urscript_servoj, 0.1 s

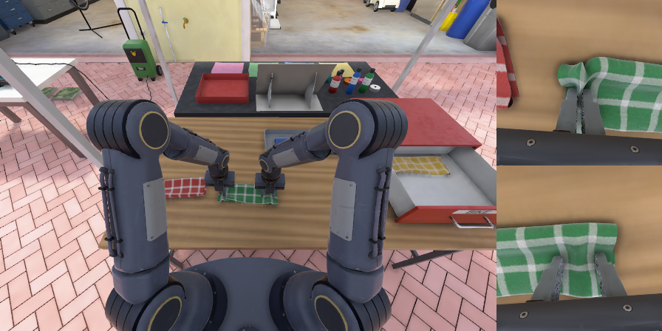R joints -23 46 -7 106 -25 37 42, 432 -84 15, 0 -2 -100, -5 -100 2, 37. L joints -24 46 -14 106 -19 36 27, 444 108 15, 0 2 -100, -4 -100 -2, 5. Torso joints 465. Base. Head 0 52. Camera 47 0 693, 62 0 -78, 0 -100 0
servoj([-0.3993, 0.8027, -0.1268, 1.8554, -0.4400, 0.6482, 0.7268]) # right
rq_move(170) # right
servoj([-0.4167, 0.7956, -0.2362, 1.8422, -0.3235, 0.6281, 0.4717]) # left
rq_move(243) # left
set_torso([0.465])
set_base([0.000, 0.000, 0.0000])
set_head([-0.0013, 0.8997])

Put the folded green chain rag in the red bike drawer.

servoj([-0.4104, 0.8157, -0.1328, 1.8505, -0.4430, 0.6477, 0.7382]) # right
rq_move(186) # right
servoj([-0.4128, 0.8028, -0.2344, 1.8419, -0.3226, 0.6213, 0.4700]) # left
rq_move(255) # left
